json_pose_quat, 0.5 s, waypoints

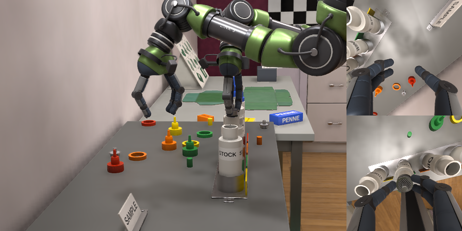R 394 -32 182, -1 -2 -100, -16 -99 2, 30, tips 0 -25 145, 12 22 146, -12 23 146. L 562 78 203, -2 -3 -100, 83 56 -3, 44, tips 0 31 145, 12 -30 146, -12 -30 146. Base. Camera 341 1285 483, 15 -96 -23, -99 -15 -3
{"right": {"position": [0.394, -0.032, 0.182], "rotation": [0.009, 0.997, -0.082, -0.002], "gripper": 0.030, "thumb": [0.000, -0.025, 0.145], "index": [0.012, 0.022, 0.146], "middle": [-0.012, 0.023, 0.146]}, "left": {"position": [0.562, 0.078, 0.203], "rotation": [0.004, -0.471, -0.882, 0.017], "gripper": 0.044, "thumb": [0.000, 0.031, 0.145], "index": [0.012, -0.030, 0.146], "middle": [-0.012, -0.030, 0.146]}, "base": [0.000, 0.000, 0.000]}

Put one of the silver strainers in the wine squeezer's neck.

{"right": {"position": [0.394, -0.031, 0.175], "rotation": [0.010, 0.997, -0.082, -0.001], "gripper": 0.015, "thumb": [0.000, -0.022, 0.145], "index": [0.012, 0.020, 0.146], "middle": [-0.012, 0.021, 0.146]}, "left": {"thumb": [0.000, 0.031, 0.146]}}
